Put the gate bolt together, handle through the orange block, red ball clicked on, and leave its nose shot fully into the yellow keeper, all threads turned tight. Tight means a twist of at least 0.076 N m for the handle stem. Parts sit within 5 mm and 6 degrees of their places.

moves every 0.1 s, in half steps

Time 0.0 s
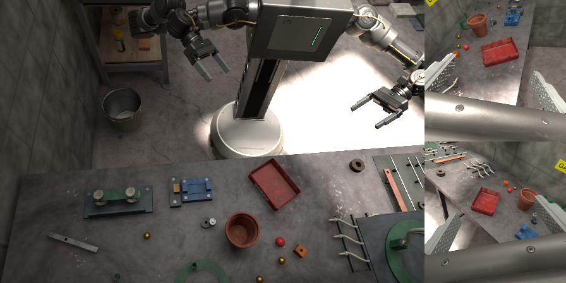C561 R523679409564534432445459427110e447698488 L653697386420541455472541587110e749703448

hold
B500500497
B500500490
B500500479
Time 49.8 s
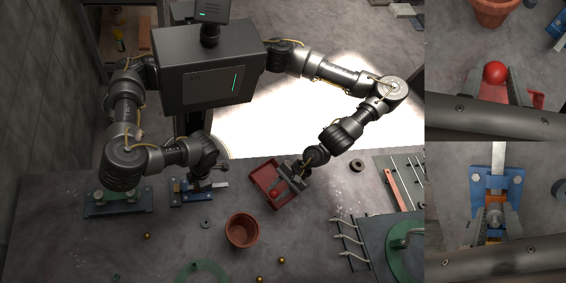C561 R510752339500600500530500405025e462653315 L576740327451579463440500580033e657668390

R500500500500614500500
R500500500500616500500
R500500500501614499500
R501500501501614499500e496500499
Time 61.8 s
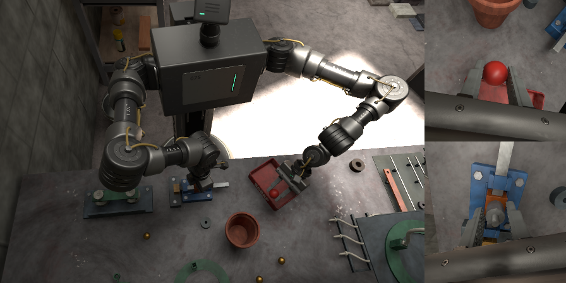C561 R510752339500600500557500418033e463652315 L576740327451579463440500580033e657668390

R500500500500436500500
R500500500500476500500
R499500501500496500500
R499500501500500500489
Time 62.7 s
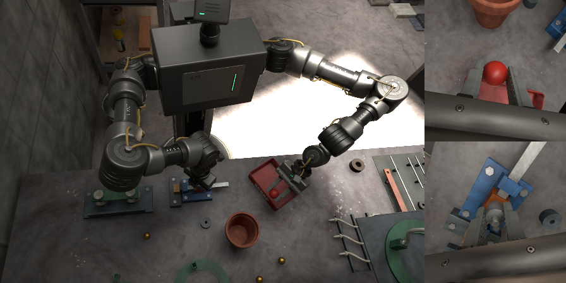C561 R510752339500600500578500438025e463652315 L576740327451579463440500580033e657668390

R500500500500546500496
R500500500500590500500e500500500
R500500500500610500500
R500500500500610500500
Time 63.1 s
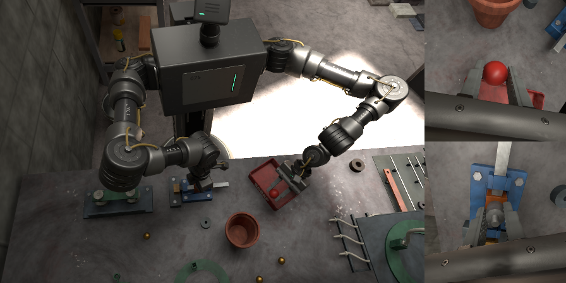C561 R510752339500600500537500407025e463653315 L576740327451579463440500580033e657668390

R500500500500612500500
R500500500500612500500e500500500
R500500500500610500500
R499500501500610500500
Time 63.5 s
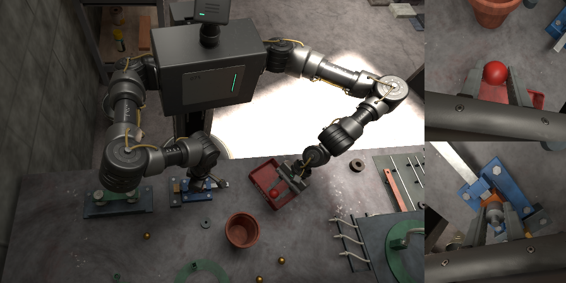C561 R510752339500600500458500409025e462654315 L576740327451579463440500580033e657668390

R499500501501612499500
R500500500501610499500e496500499
R500500500500610500500
R500500500500612500500
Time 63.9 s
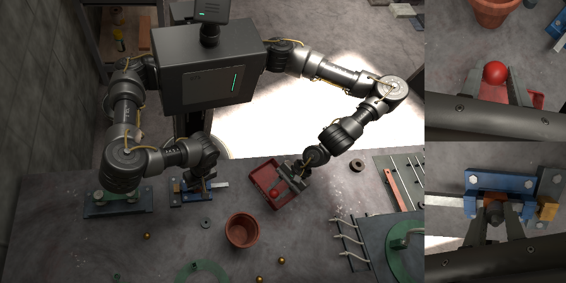C561 R510752339500600500406500467025e462654314 L576740327451579463440500580033e657668390

R500500500500612500500
R500500500500610500500e499502499
R501500501499610499500
R501500501501612499500
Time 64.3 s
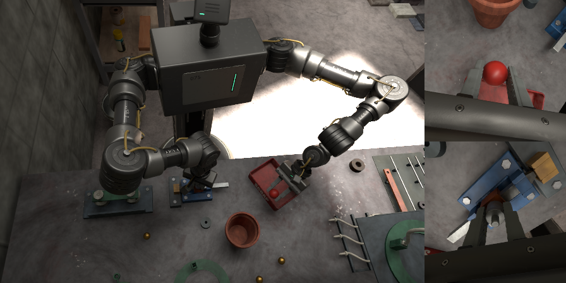C561 R510752339500600499411500546025e462655314 L576740327451579463440500580033e657668390

R501500501501612499500e496502499
R500500500501610499500
R499500501500610500500
R499500501500614500500
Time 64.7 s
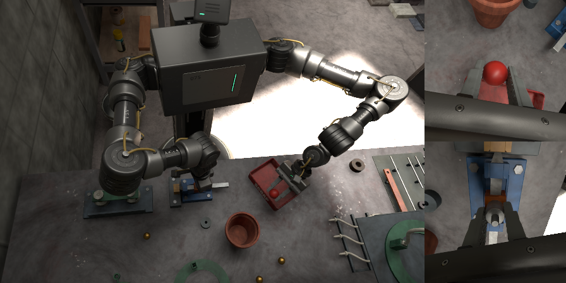C561 R510752339500600500472500596026e461656314 L576740327451579463440500580033e657668390

R499500501500614500500e499502499
R499500501501606499500
R499500501501568499500
R499500504500528500500
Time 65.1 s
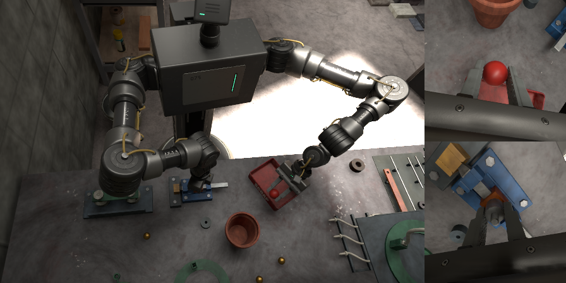C561 R510752338501600499539500592025e461657313 L576740327451579463440500580033e657668390

hold
hold
R500500503503524500500
R500500503503542500500
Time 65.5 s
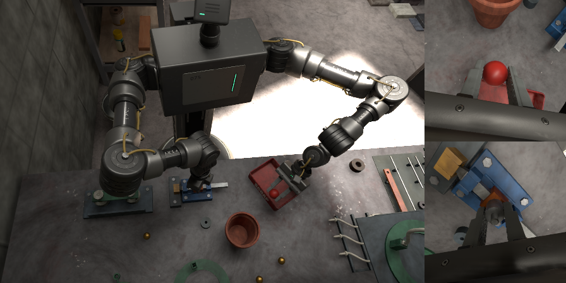C561 R510752338500600499546501589025e461657313 L576740327451579463440500580033e657668390

R501500504501534499500
hold
hold
R499500504501502501500
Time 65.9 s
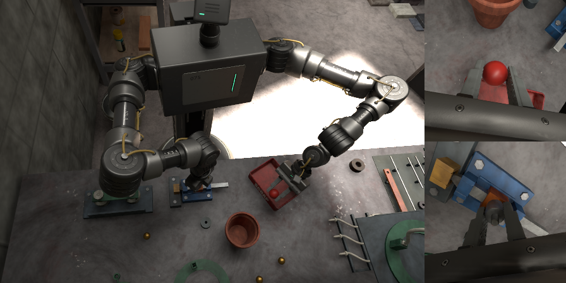C561 R510752338501600499559500581025e461658313 L576740327451579463440500580033e657668390

hold
hold
R499500504501500499517
hold
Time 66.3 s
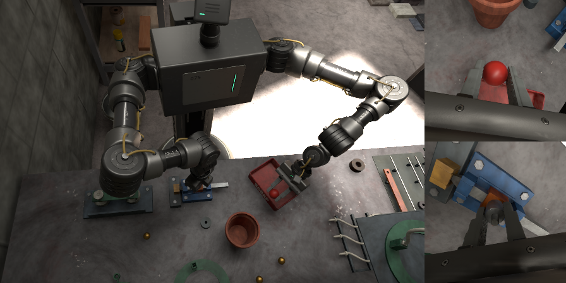C561 R510752338501600499559500580025e461658313 L576740327451579463440500580033e657668390

hold
hold
hold
hold
R500484500
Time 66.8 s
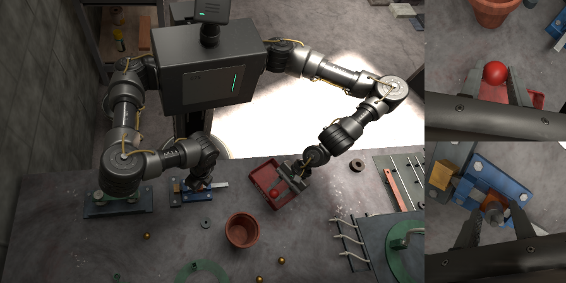C561 R510752339501600500559499580042e461658313 L576740327451579463440500580033e657668390

R499466499 L496500501
R496442496499498501500e489446514 L483498506
R490432487496494501500e480432520 L465498510
R471446463486488503500e470440519 L436496516500498500500
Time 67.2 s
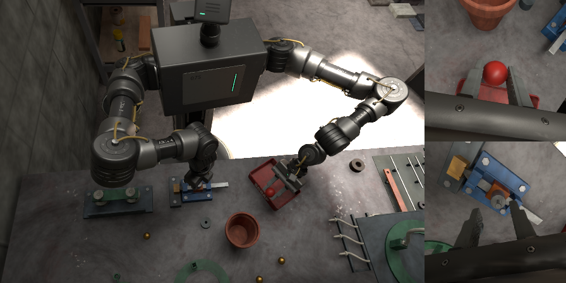C561 R509740337501600497557502582042e458648316 L571740328451579463440500580033e656668388

R452474441479480504500e461448517 L414496519
R440488427476476504500e455464514 L398494515500498500500
R442490423475476503500e449480509 L393494512500496500500
R444490420475476503500e443494506 L390496509
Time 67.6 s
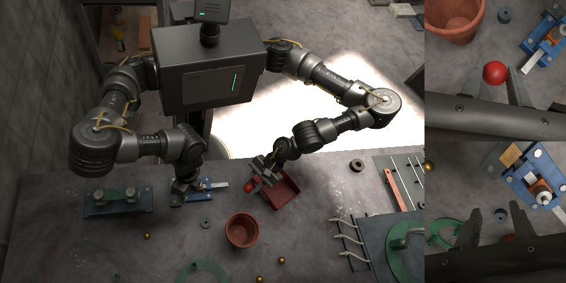C561 R497737321500598479542519589042e448640319 L550739331452579462438500578033e643665373

R446490421473476504500 L391496508500496500500
R446490421473476504500 L395494518
R446490421473476504500 L398494529500496500500
R444490425475476503500 L406496544
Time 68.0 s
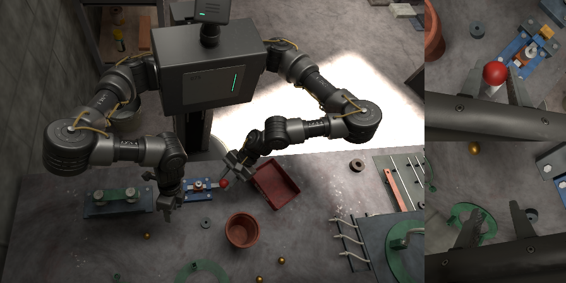C561 R486735304502592462525536590042e434642320 L528738335453579461436500576033e621661357

R443490430475476503500 L417496550500498500500e382460460
R443488435475476503500 L439496544500498500500e404460475
R446488444476478504500 L462498533e431478485
R457490458480482503500 L482500519
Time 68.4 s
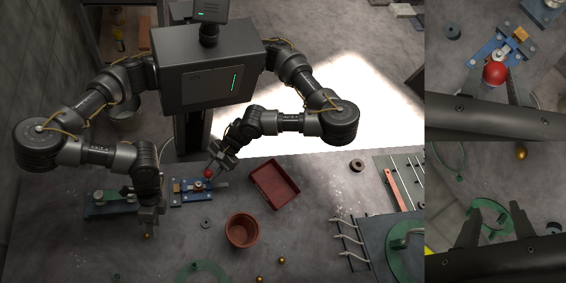C561 R474733291508585448510552585042e416647323 L516738344454579460435500576033e602654351

R470494468486486503500
R486498483492494503500 L503500500
R496498496496498501500
hold
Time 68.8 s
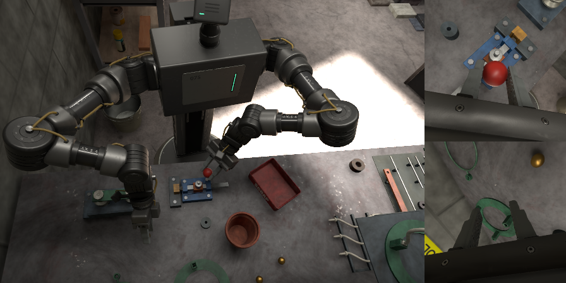C561 R471732288510582443505556582042e409650325 L516738344453579460435500576033e600654351

hold
L490500493
L480502483
L469504475
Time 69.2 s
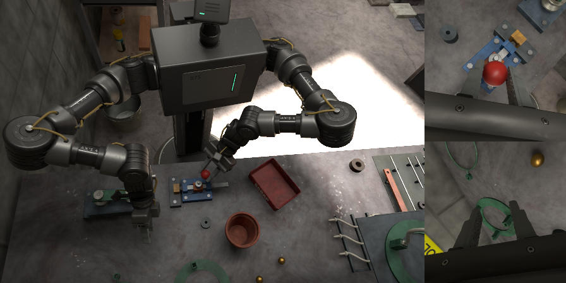C561 R471732288510582443505556582042e409650325 L513738342454579460435500576033e599654350

L464508471
L472514478
R500500500 L486520489
L496520496
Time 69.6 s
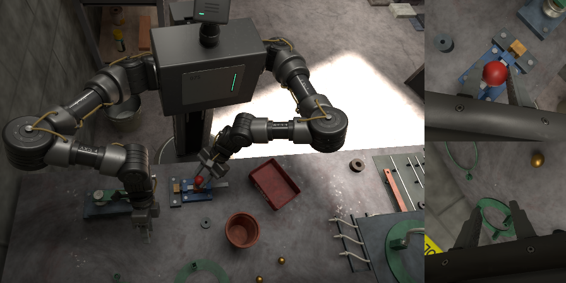C561 R471732288510582443505556582042e409650325 L508741338454579460435500576033e595659348

L500518500
L501518501
L501518501
L501510499499498499500
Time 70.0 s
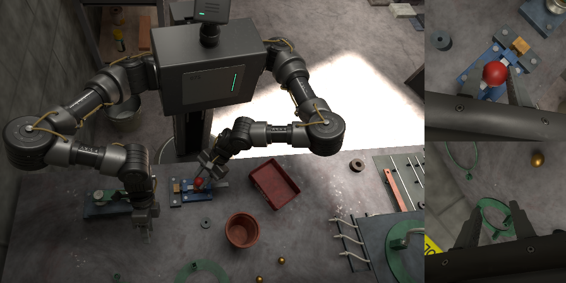C561 R471732288510582443505556582042e409650325 L508745337453579460435500576033e595663347

hold
L501504501
hold
hold
L500512500
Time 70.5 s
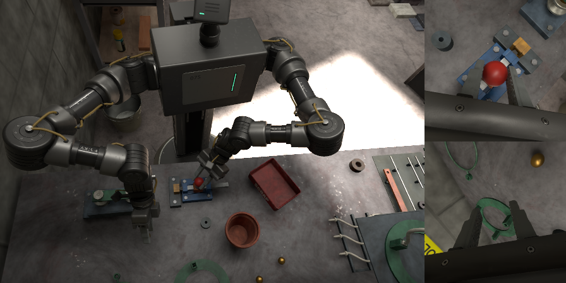C561 R471732288510582443505556582042e409650325 L508745337454579459434501575033e594663347

L499520499
L499530499
L499536499
L500536497
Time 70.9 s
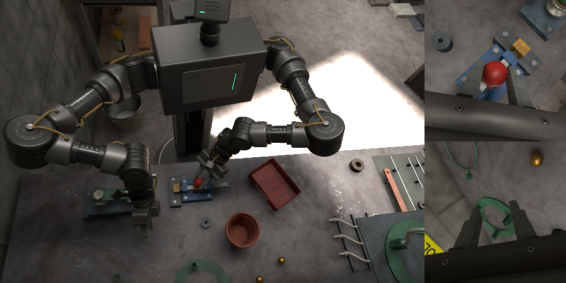C561 R471732289510582443505557582042e409650325 L508745337453577458434501575033e595665347

L500536497504502496500
L501530499
L501522499e490498499
L503514500e489490500
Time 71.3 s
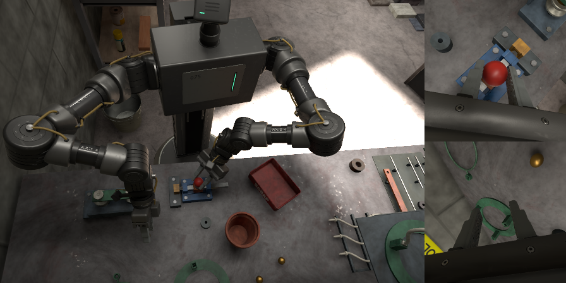C561 R471732289510582443505556582042e409650325 L508745337452577458434500575033e595664347

L503506503e492492500
hold
hold
hold
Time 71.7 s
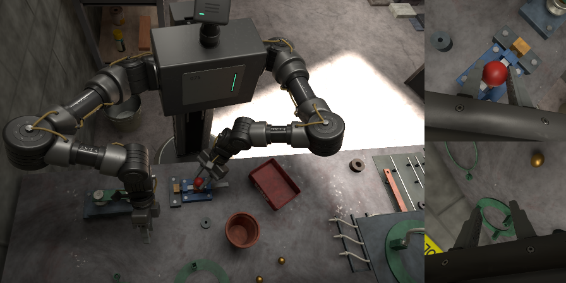C561 R471732288510582443505556582042e409650325 L508745337453578459434500575033e595663347

L501498501
L501494501
L500492500
hold
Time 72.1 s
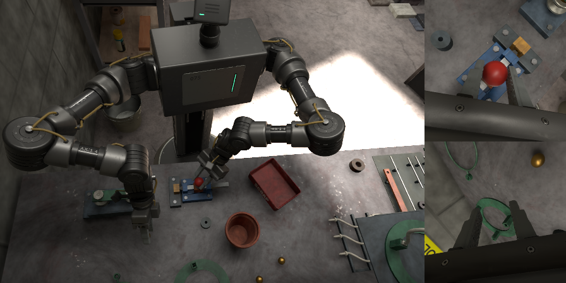C561 R471732288510582444505556583042e409650325 L508745337454579460435500576033e594662347

hold
L494498500
L486500500
L479500499
L476498499
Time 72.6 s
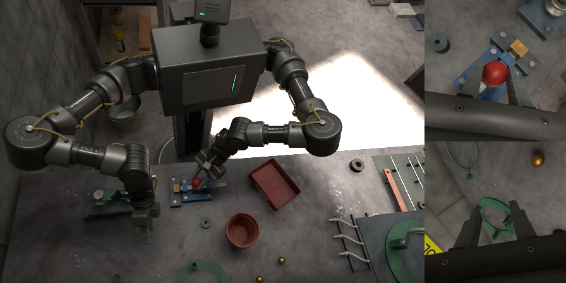C561 R471732288510582443505556582042e409650325 L506745337454579460435500576033e592662347

L477498500
L482496499
L490496499
L496496501
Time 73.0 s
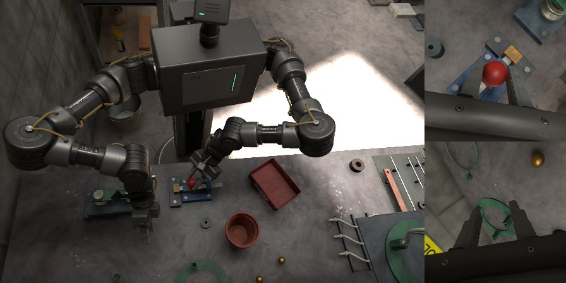C561 R471732288510582443505556582042e409650325 L502745337454579460434500576033e588662346

hold
hold
L497500500500500500525
hold
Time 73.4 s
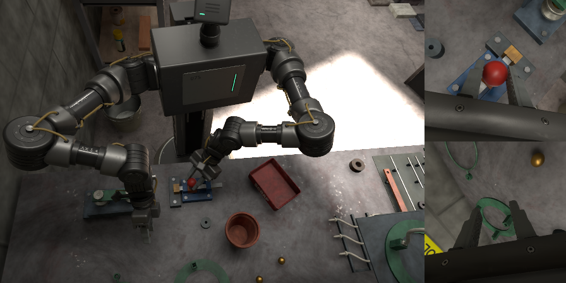C561 R471732288510582443505556582042e409650325 L502745337454579460434501575038e587662346

hold
hold
L501500501
hold
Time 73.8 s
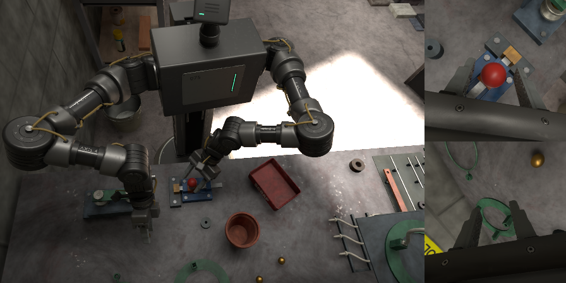C561 R471732288510582443505556582042e409650325 L502745337454579460435501576058e587662346

hold
hold
hold
L507484504
L514466511
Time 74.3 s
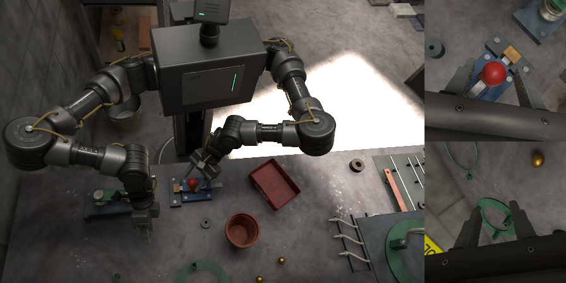C561 R471733288510582443505556582042e409650325 L502743337454579460434501575058e587661347

L523442520
L527428524e521424524
L524434521e520430525
L516454515e514452520
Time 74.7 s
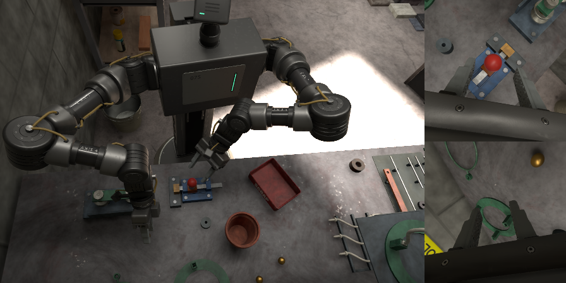C561 R471732288510582443505556582042e409650325 L507730342454579459434501575058e591647351

L509478508e509476511
Le503492503
hold
hold
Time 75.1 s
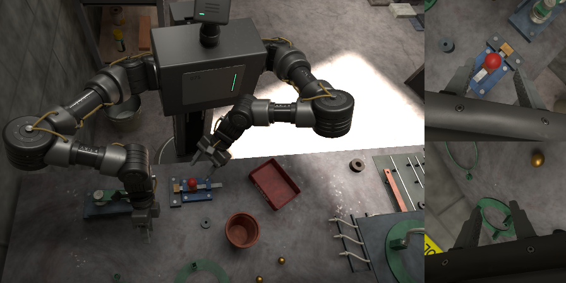C561 R471732288510582443505556582042e409650325 L508728342454579460434501576058e592644352

L500500500
hold
hold
hold
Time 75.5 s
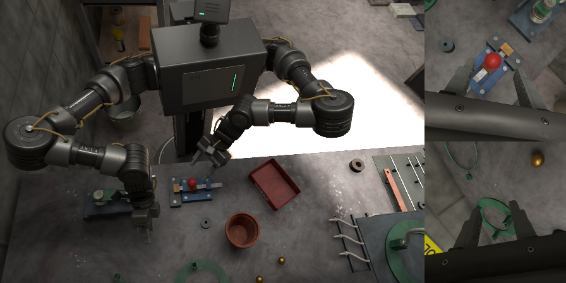C561 R471732288510582443505556582042e409650325 L508728342454579460434501576058e592644352

hold
hold
hold
hold
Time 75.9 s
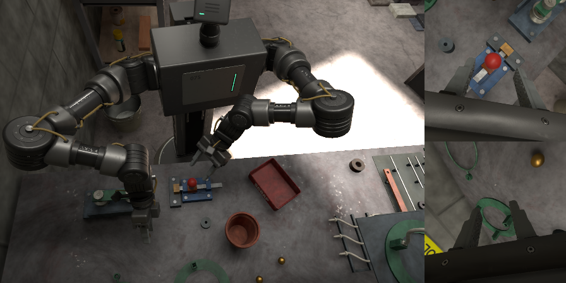C561 R471732288510582443505556582042e409650325 L508728342454579460434501576058e592644352

done
